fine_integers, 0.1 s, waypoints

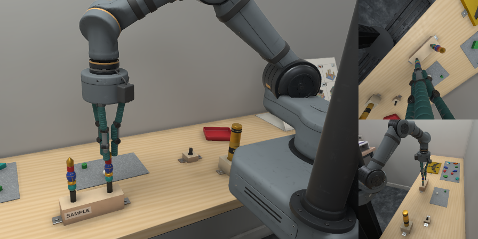R 371 366 1022, -1 0 -100, 2 100 0, 15. Camera -275 536 1393, 80 -45 -39, -47 -88 6
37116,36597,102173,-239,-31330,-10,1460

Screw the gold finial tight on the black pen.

37154,36581,102174,-6614,-30628,-37,882
